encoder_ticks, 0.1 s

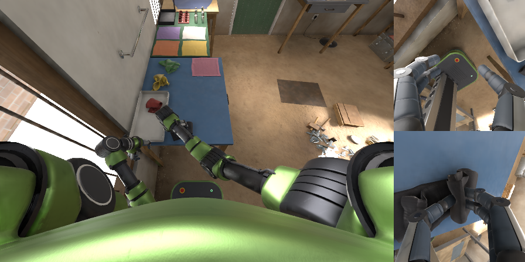R joints -45 27 69 0 -96 108, 512 86 799, 29 -58 -77, 34 -69 64, 10, tips 0 -14 144, 12 14 146, -12 13 145. L joints 36 -19 132 41 -102 112, 329 313 842, 0 0 -100, 71 -71 0, 65, tips 0 42 146, 12 -41 147, -12 -41 147. Torso joints 589. Base. Head 0 63. Camera 96 2 1575, 45 0 -89, 0 -100 0
1540,2356,2838,2047,953,3281,10,0,-14,144,12,14,146,-12,13,145,2453,1832,3554,2509,889,3327,65,0,42,146,12,-41,147,-12,-41,147,589,0,0,2048,2048,2766

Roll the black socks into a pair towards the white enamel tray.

1533,2356,2832,2037,957,3274,0,0,-12,143,12,12,145,-12,11,145,2452,1832,3554,2509,889,3327,66,0,42,146,12,-41,147,-12,-40,147,589,0,0,2048,2050,2765
